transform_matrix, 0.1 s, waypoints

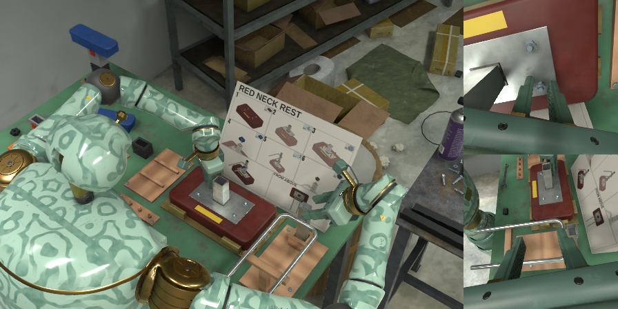R 469 -295 261, -7 74 -67, 100 9 0, 47. L 514 70 66, 0 -1 -100, 44 90 0, 21. Base. Camera -290 -664 1298, 54 44 -72, 61 -79 -2
right matrix: -0.057 0.996 -0.069 0.469 0.671 0.089 0.736 -0.295 0.739 -0.005 -0.673 0.261; gripper: 0.047
left matrix: -0.899 0.437 0.004 0.514 0.437 0.899 -0.005 0.070 -0.006 -0.003 -1.000 0.066; gripper: 0.021
base: 0.000 0.000 0.000

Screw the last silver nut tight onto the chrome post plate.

right matrix: -0.056 0.996 -0.070 0.470 0.671 0.089 0.736 -0.295 0.740 -0.006 -0.673 0.261
left matrix: -0.988 0.153 0.007 0.514 0.153 0.988 -0.006 0.070 -0.008 -0.005 -1.000 0.069
base: 0.000 0.001 -0.001
